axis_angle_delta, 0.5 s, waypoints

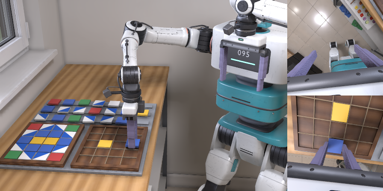R 529 -207 47, 0 0 -100, -81 -59 0, 47. L 295 79 283, 0 0 -100, 0 -100 0, 128. Base. Camera 1394 681 787, -66 -63 -41, -68 73 -2

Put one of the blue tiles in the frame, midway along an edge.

right position: 0.0 0.0 -0.8; gripper: 6.2
base: 0.0 0.0 0.0
